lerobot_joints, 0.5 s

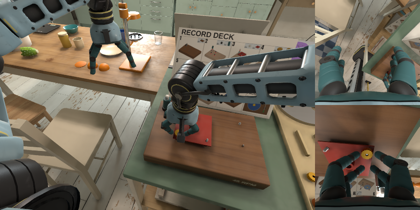R joints 127 -9 -121 90 -59 55 154, 422 111 84, 19 7 -98, -32 95 0, 31, tips 19 -24 131, 19 23 131, -19 14 129, -19 -14 129. L joints 126 65 -108 90 -76 105 -20, 468 380 214, -1 0 -100, 71 -70 -1, 112, tips 19 66 131, 19 -66 131, -19 -66 131, -19 66 131. Torso joints 651. Base. Camera 126 39 492, 62 31 -72, 45 -89 0
{"right_j1.pos": 127.5, "right_j2.pos": -8.9, "right_j3.pos": -120.6, "right_j4.pos": 89.7, "right_j5.pos": -58.7, "right_j6.pos": 55.0, "right_j7.pos": 153.9, "right_grip.pos": 28, "right_thumb_x.pos": 18.6, "right_thumb_y.pos": -24.1, "right_thumb_z.pos": 130.9, "right_index_x.pos": 18.6, "right_index_y.pos": 23.3, "right_index_z.pos": 130.8, "right_middle_x.pos": -18.6, "right_middle_y.pos": 13.9, "right_middle_z.pos": 128.8, "right_ring_x.pos": -18.6, "right_ring_y.pos": -14.4, "right_ring_z.pos": 128.7, "left_j1.pos": 125.8, "left_j2.pos": 65.0, "left_j3.pos": -108.2, "left_j4.pos": 90.1, "left_j5.pos": -75.5, "left_j6.pos": 104.8, "left_j7.pos": -20.2, "left_grip.pos": 100, "left_thumb_x.pos": 18.6, "left_thumb_y.pos": 66.1, "left_thumb_z.pos": 131.0, "left_index_x.pos": 18.6, "left_index_y.pos": -66.1, "left_index_z.pos": 131.0, "left_middle_x.pos": -18.6, "left_middle_y.pos": -66.1, "left_middle_z.pos": 131.0, "left_ring_x.pos": -18.6, "left_ring_y.pos": 66.1, "left_ring_z.pos": 131.0, "t1.pos": 650.7, "forward.pos": 0.0, "left.pos": 0.0, "turn_left.pos": 0.0}

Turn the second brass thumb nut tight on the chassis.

{"right_j1.pos": 123.9, "right_j2.pos": -5.1, "right_j3.pos": -117.5, "right_j4.pos": 90.6, "right_j5.pos": -61.5, "right_j6.pos": 55.3, "right_j7.pos": 134.2, "right_grip.pos": 29, "right_thumb_x.pos": 18.6, "right_thumb_y.pos": -24.7, "right_thumb_z.pos": 130.9, "right_index_x.pos": 18.6, "right_index_y.pos": 24.4, "right_index_z.pos": 130.8, "right_middle_x.pos": -18.6, "right_middle_y.pos": 23.3, "right_middle_z.pos": 130.8, "right_ring_x.pos": -18.6, "right_ring_y.pos": -23.2, "right_ring_z.pos": 130.2, "left_j1.pos": 125.8, "left_j2.pos": 65.0, "left_j3.pos": -108.2, "left_j4.pos": 90.1, "left_j5.pos": -75.5, "left_j6.pos": 104.8, "left_j7.pos": -20.2, "left_grip.pos": 100, "left_thumb_x.pos": 18.6, "left_thumb_y.pos": 66.1, "left_thumb_z.pos": 131.0, "left_index_x.pos": 18.6, "left_index_y.pos": -66.2, "left_index_z.pos": 131.0, "left_middle_x.pos": -18.6, "left_middle_y.pos": -66.1, "left_middle_z.pos": 131.0, "left_ring_x.pos": -18.6, "left_ring_y.pos": 66.1, "left_ring_z.pos": 131.0, "t1.pos": 650.7, "forward.pos": 0.0, "left.pos": -0.1, "turn_left.pos": 0.0}
